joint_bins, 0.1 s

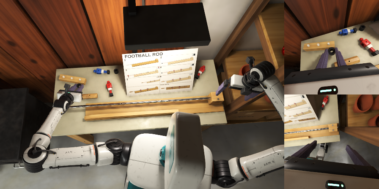R joints 149 43 -123 92 -50 100 -139, 414 -258 303, 0 0 -100, 0 -100 0, 128. L joints 44 119 -74 113 -79 15 -1, 399 584 61, 70 7 -71, 9 -100 -1, 29. Torso joints 210. Base. Camera 9 108 1216, 33 6 -94, 19 -98 0

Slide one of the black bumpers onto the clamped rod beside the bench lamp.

128 128 128 128 128 128 128 255 129 128 128 128 129 129 127 34 128 128 128 128
